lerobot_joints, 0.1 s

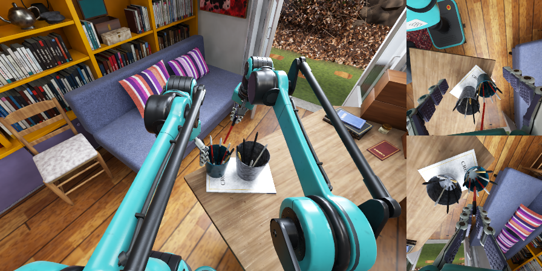R joints -38 41 82 5 73 33, 601 302 1196, 16 24 -96, -10 97 23, 8. L joints 27 -14 96 0 90 -27, 344 343 1187, 0 0 -100, 0 100 0, 116. Torso joints 191. Camera 49 62 1701, 56 41 -72, 59 -81 0
{"right_j1.pos": -38.1, "right_j2.pos": 41.4, "right_j3.pos": 82.3, "right_j4.pos": 5.4, "right_j5.pos": 73.1, "right_j6.pos": 32.8, "right_grip.pos": 7, "left_j1.pos": 26.9, "left_j2.pos": -14.0, "left_j3.pos": 95.9, "left_j4.pos": -0.2, "left_j5.pos": 89.5, "left_j6.pos": -26.9, "left_grip.pos": 100, "t1.pos": 191.2}

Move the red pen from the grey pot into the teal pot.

{"right_j1.pos": -39.8, "right_j2.pos": 41.7, "right_j3.pos": 83.5, "right_j4.pos": 4.4, "right_j5.pos": 73.0, "right_j6.pos": 35.4, "right_grip.pos": 0, "left_j1.pos": 26.9, "left_j2.pos": -14.0, "left_j3.pos": 95.9, "left_j4.pos": -0.1, "left_j5.pos": 89.5, "left_j6.pos": -26.9, "left_grip.pos": 100, "t1.pos": 191.2}
